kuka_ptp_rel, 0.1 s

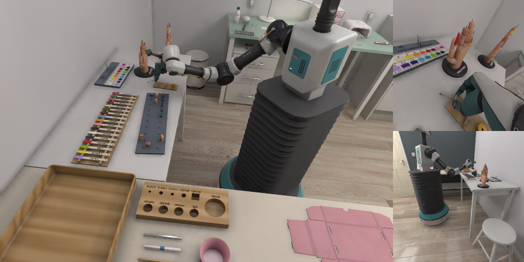R joints 35 27 84 -15 -104 98, 510 -531 825, 26 -8 -96, -32 -95 0, 1, tips 15 36 124, 16 60 125, 7 45 63, -10 42 56, -22 42 51. Torso joints 246. Base. Camera 996 559 1516, -44 -60 -66, -85 53 8

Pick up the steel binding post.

PTP_REL {A1 -0.53, A2 0.85, A3 1.55, A4 1.73, A5 -0.20, A6 -1.65}
GRIP(0.2)
